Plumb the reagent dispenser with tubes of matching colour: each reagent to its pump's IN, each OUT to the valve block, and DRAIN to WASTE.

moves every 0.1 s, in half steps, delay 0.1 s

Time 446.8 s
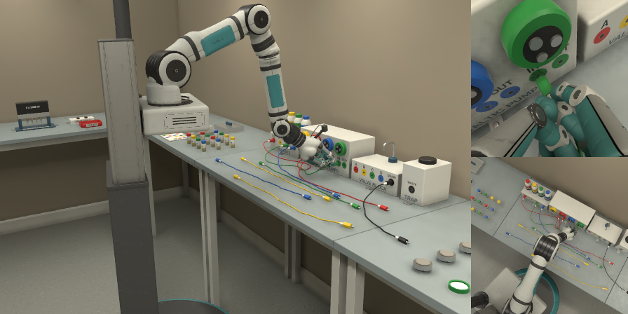C516 R586631685580559511450575457020t500531593i511502647m496491628r507487610l491505646e512497663

R523494512516498472500m491492484r505496483l498491503
R524492513514500477500i496492500l500495501
R515494510508500486500t500497507i496500498m491492484l503500499
R509492507m491492484l502500499
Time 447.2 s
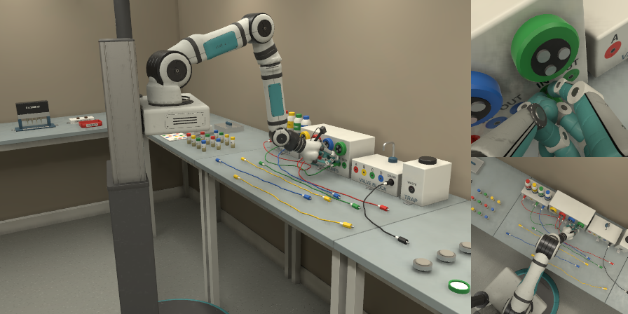C516 R590630688588545517463586464021t500531593i510496647m496490627r507487609l492499647e514503664

R508492502i498501499l500497500
Ri499498500
R504496500i500496501l497495502
hold
R503496501500500500500l496496503
R498496497i501496501
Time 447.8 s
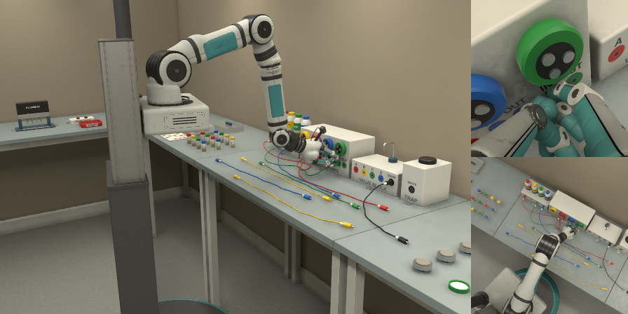C516 R590630688588544517464586464021t500531592i508498646m496490627r507487609l493500645e514504664

R494496494l495497503
R494496494m491492484
Ri500499500l497498502
Rl499498501
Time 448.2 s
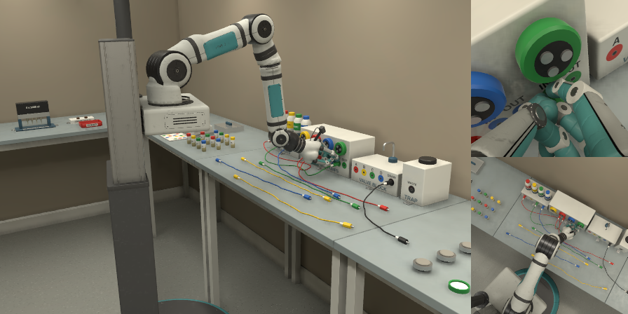C516 R590630688588544517464586464021t500531591i509495647m496490627r507488609l490498647e514503664

Rl500497500
Rt500497507m495497494r504498494
R498498497498500504500l500497500
R495496496494500510500l500498500
R494492494491500517500t500497507m495497494l500498500
R494492494487500522500t500498508
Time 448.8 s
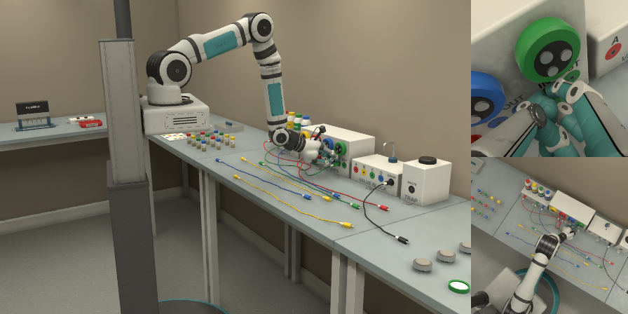C516 R589630688586549515460583462020t500530592i509495647m496491628r507487610l491495647e513499663

R493492492486500527500t500498508
R491492493484500528500t500498508
R489492493484500528500
R486492492487500524500
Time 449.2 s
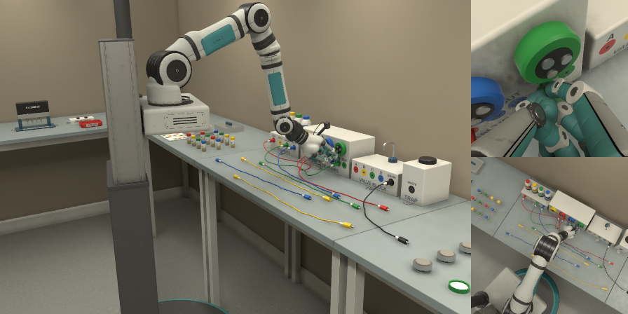C516 R587629686575565509445569453020t500531593i509495647m496491628r507487611l491494647e510491661

R484494489489500521500t500497506r504498493
R483498487490500518500t500497506
R487498489492500514500
R490498492496502509500
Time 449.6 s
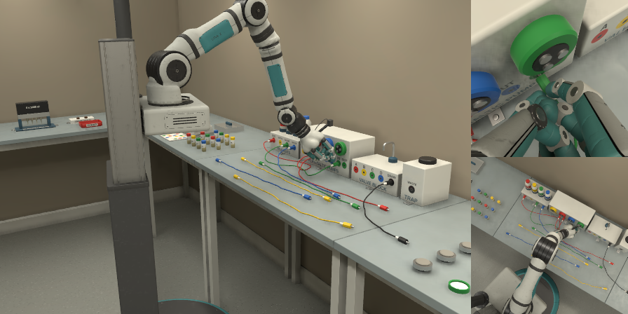C516 R584629684564577503435556448020t500530592i509495647m496492629r507488611l491494647e508487660

R494498494499502505500
Rt500498508
hold
hold
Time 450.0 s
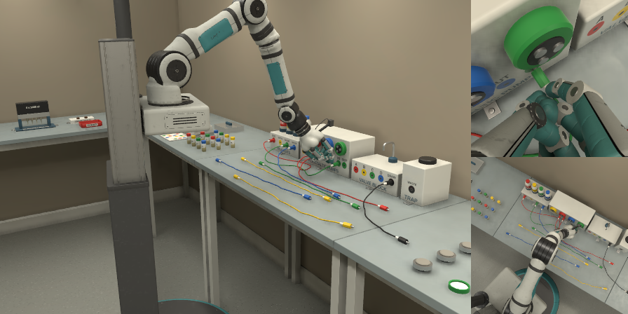C516 R583629684562579502433554448020t500530593i509495647m496491628r507487611l491494647e508487660

Ri504501501l496501501
Rl496501500
Rt500497506l496501500
Ri504500500l496500500
Rt500497506i504499500l496499500
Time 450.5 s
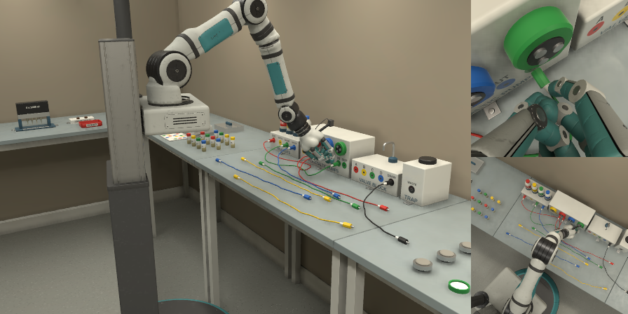C516 R583629684562579502434554448020t500530592i512496648m496492629r507488611l487495647e508487660

hold
Rl499500499
Rt500498507i501500499
Rt500498508i500500499
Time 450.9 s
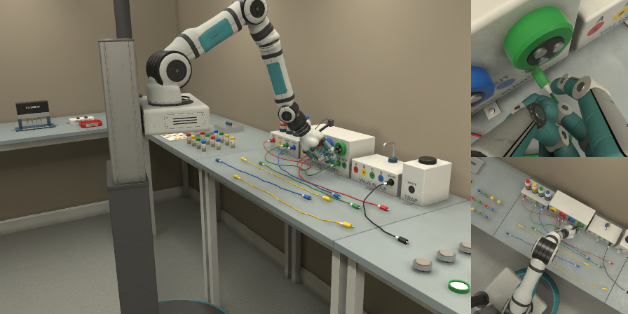C516 R583629684562579502434554448020t500530593i515495647m496492629r507487611l485495646e508487660

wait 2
R500502496500496496500
R500508496500494493500t500497506
R500514493501492490500t500497506
R502516496502490487500
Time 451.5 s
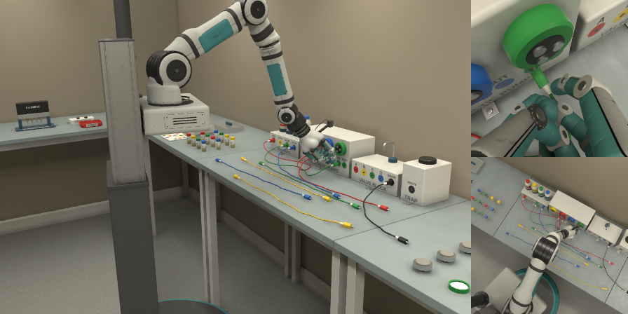C516 R583630683564576504437556446019t500530592i515495647m496492629r507488611l485495646e509489660

R503516498503492489500
R504510500503494493500
R504504500t500498507
Rt500498508
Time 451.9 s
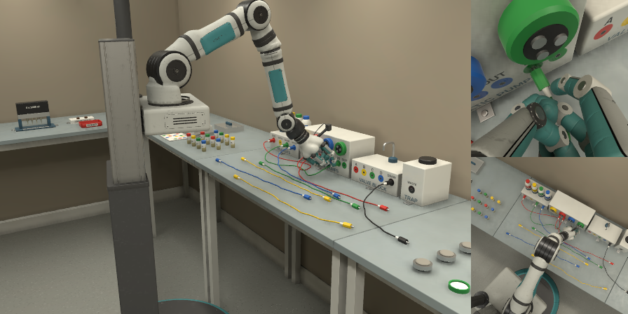C516 R584633684569572508444560444019t500530592i515495647m496492629r507487611l485495646e511492660

hold
hold
Ri496501500l504501500
Rt500497506
Rt500497506
